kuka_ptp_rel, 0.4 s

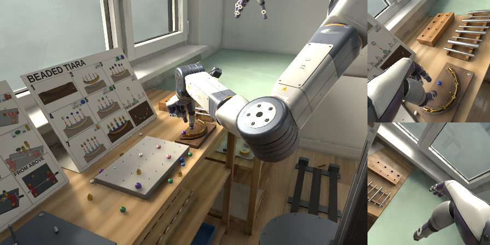R joints 118 78 -92 134 -99 84 -123, 431 -281 356, 0 0 -100, 100 0 0, 96, tips 15 -12 123, 21 106 124, 4 106 125, -13 107 122, -28 104 102. L joints 27 50 -41 109 60 -58 10, 497 184 54, -12 -16 -98, -84 54 2, 12, tips 15 -27 124, 15 -65 125, 6 -44 74, -10 -40 66, -21 -39 59. Torso joints 706. Base. Camera 113 969 475, 41 -80 -44, -89 -45 -1

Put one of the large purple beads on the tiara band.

L: PTP_REL {A1 -3.08, A2 -0.26, A3 1.25, A4 5.28, A5 -14.75, A6 -3.46, A7 20.39}
L: GRIP(12.3)
